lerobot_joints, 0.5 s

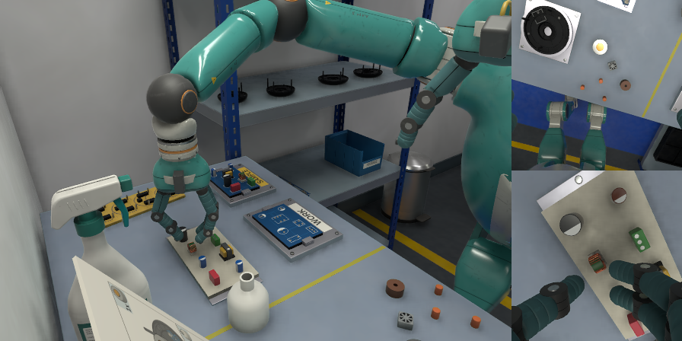R joints -50 130 60 77 -65 69 52, 527 -467 59, 0 -1 -100, -74 67 -1, 20, tips 0 -19 145, 12 18 147, -12 18 147. L joints 145 32 -75 82 -64 98 -5, 431 -84 282, 0 0 -100, 0 -100 0, 126, tips 0 75 145, 12 -74 147, -12 -74 147. Torso joints 355. Camera 828 -15 435, -65 -62 -44, -68 73 -3
{"right_j1.pos": -49.5, "right_j2.pos": 130.2, "right_j3.pos": 59.7, "right_j4.pos": 76.7, "right_j5.pos": -65.4, "right_j6.pos": 69.4, "right_j7.pos": 52.3, "right_grip.pos": 15, "right_thumb_x.pos": 0.0, "right_thumb_y.pos": -18.7, "right_thumb_z.pos": 145.1, "right_index_x.pos": 11.5, "right_index_y.pos": 17.9, "right_index_z.pos": 146.7, "right_middle_x.pos": -11.5, "right_middle_y.pos": 17.9, "right_middle_z.pos": 146.7, "left_j1.pos": 144.6, "left_j2.pos": 31.7, "left_j3.pos": -74.9, "left_j4.pos": 81.9, "left_j5.pos": -63.9, "left_j6.pos": 98.4, "left_j7.pos": -5.2, "left_grip.pos": 100, "left_thumb_x.pos": 0.0, "left_thumb_y.pos": 75.1, "left_thumb_z.pos": 145.4, "left_index_x.pos": 11.5, "left_index_y.pos": -74.0, "left_index_z.pos": 146.6, "left_middle_x.pos": -11.5, "left_middle_y.pos": -74.0, "left_middle_z.pos": 146.6, "t1.pos": 354.8}

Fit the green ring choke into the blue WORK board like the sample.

{"right_j1.pos": -52.1, "right_j2.pos": 131.5, "right_j3.pos": 58.4, "right_j4.pos": 76.3, "right_j5.pos": -64.6, "right_j6.pos": 65.6, "right_j7.pos": 52.0, "right_grip.pos": 16, "right_thumb_x.pos": 0.0, "right_thumb_y.pos": -19.7, "right_thumb_z.pos": 145.1, "right_index_x.pos": 11.5, "right_index_y.pos": 18.2, "right_index_z.pos": 146.1, "right_middle_x.pos": -11.5, "right_middle_y.pos": 18.2, "right_middle_z.pos": 146.1, "left_j1.pos": 144.6, "left_j2.pos": 31.7, "left_j3.pos": -74.9, "left_j4.pos": 81.9, "left_j5.pos": -63.9, "left_j6.pos": 98.4, "left_j7.pos": -5.1, "left_grip.pos": 100, "left_thumb_x.pos": 0.0, "left_thumb_y.pos": 75.1, "left_thumb_z.pos": 145.4, "left_index_x.pos": 11.5, "left_index_y.pos": -74.0, "left_index_z.pos": 146.6, "left_middle_x.pos": -11.5, "left_middle_y.pos": -74.0, "left_middle_z.pos": 146.6, "t1.pos": 354.8}
